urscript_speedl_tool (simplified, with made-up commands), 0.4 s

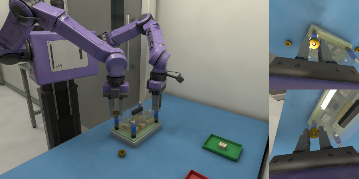R -69 345 667, 0 100 0, 100 0 1, 26. L 101 346 728, 0 100 0, -40 0 -92, 27. Base. Camera 457, 0 35 94, 100 -1 0

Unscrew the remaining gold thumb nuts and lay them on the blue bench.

right: speedl(in_tool([0.001, 0.001, 0.001, 0.00, 0.00, -2.25]), a=5)
right: rq_move(255)
left: speedl(in_tool([-0.001, 0.001, 0.000, -0.01, 0.00, -2.25]), a=5)
left: rq_move(255)
set_base([0.000, 0.000, 0.000])
